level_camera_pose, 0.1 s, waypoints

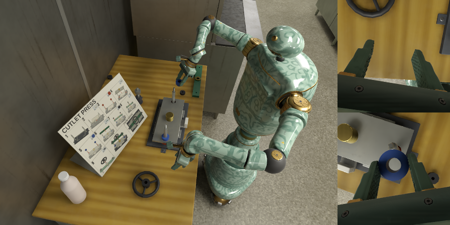R 93 891 1021, -42 89 -16, -35 0 94, 42. L 61 931 505, -33 94 9, 28 1 96, 58. Base. Camera 2051, 2 76 65, 100 -3 0
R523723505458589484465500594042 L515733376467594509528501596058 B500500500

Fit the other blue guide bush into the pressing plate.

R518724503457589484466501594032 L515733376466594510529501596058
